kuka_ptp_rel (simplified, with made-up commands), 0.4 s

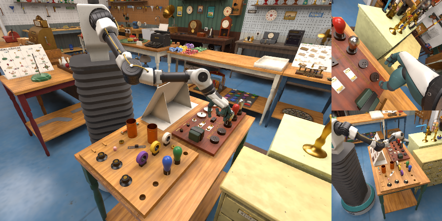R joints 13 52 68 31 -57 32, 442 -675 143, -1 -1 -100, 73 -68 0, 56, tips 15 11 124, 23 82 125, 6 82 125, -10 40 66, -21 39 59. Torso joints 445. Base. Camera -76 -1219 597, 34 79 -51, 92 -39 1

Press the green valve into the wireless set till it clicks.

PTP_REL {A1 0.91, A2 -0.71, A3 -0.36, A4 -0.93, A5 -0.52, A6 -0.32}
SET_base({forward -79.4, left -16.6, turn_left -8.46})
